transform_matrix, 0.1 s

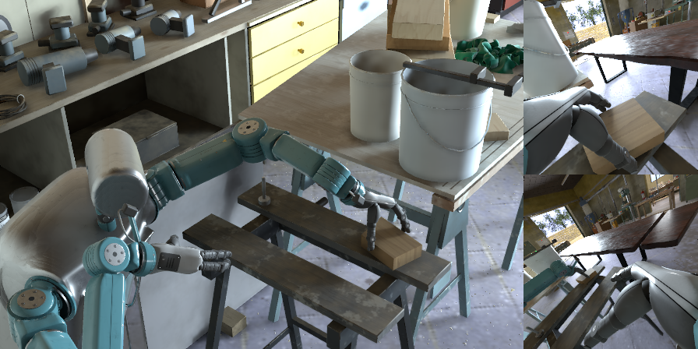R 471 -46 1008, -4 90 -43, 99 -3 -15, 96, tips 15 -12 123, 21 106 124, 4 106 125. L 786 335 839, 33 -20 -92, -58 -81 -3, 96, tips 15 11 123, 21 -104 125, 4 -105 125. Camera 1028 -1085 1899, -32 79 -52, 94 35 -4
right matrix: 0.145 0.989 -0.042 0.471 0.432 -0.025 0.901 -0.046 0.890 -0.149 -0.431 1.008; gripper: 0.096; thumb: 0.015 -0.012 0.123; index: 0.021 0.106 0.124; middle: 0.004 0.106 0.125
left matrix: 0.743 -0.582 0.329 0.786 -0.547 -0.812 -0.203 0.335 0.386 -0.030 -0.922 0.839; gripper: 0.096; thumb: 0.015 0.011 0.123; index: 0.021 -0.104 0.125; middle: 0.004 -0.105 0.125

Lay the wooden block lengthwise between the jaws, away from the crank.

right matrix: 0.145 0.989 -0.042 0.470 0.432 -0.025 0.902 -0.046 0.890 -0.148 -0.431 1.009
left matrix: 0.743 -0.582 0.330 0.786 -0.547 -0.812 -0.203 0.335 0.386 -0.029 -0.922 0.839; gripper: 0.078; thumb: 0.015 -0.002 0.124; index: 0.021 -0.091 0.126; middle: 0.004 -0.093 0.125
